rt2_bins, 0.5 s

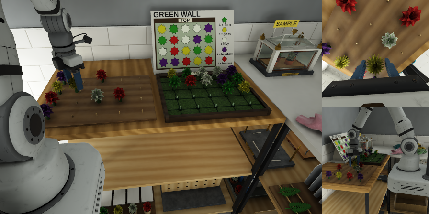R 457 14 102, 1 0 -100, -68 -74 -1, 52. Base. Camera -199 -246 499, 78 -7 -62, -8 -100 2

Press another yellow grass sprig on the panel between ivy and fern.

0 129 41 154 127 129 128 161 128 128 128
